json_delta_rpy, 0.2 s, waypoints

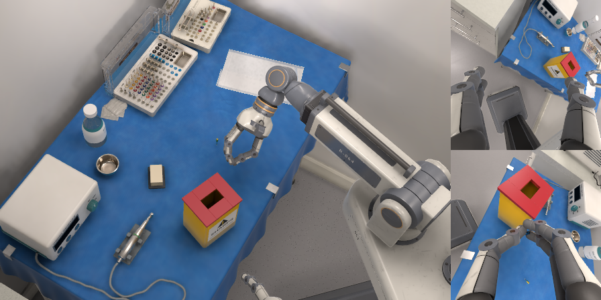R 393 -442 195, 58 43 -69, 80 -44 40, 0, tips 0 -7 145, 12 3 144, -12 7 147. L 511 -10 350, 32 -44 -84, -32 -88 35, 126, tips 0 75 145, 12 -74 147, -12 -74 147. Camera 734 295 1682, -19 -45 -87, -96 28 7

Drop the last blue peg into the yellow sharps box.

{"right": {"position": {"x": 33.6, "y": 34.4, "z": 22.6}, "rotation": {"roll": 0.6, "pitch": -0.1, "yaw": 3.7}, "thumb": {"thumb_x": 0.0, "thumb_y": 5.8, "thumb_z": -2.5}, "index": {"index_x": 0.0, "index_y": -1.6, "index_z": -0.7}, "middle": {"middle_x": 0.0, "middle_y": -9.8, "middle_z": -4.0}}, "left": {"position": {"x": -0.1, "y": -0.1, "z": 0.1}}}
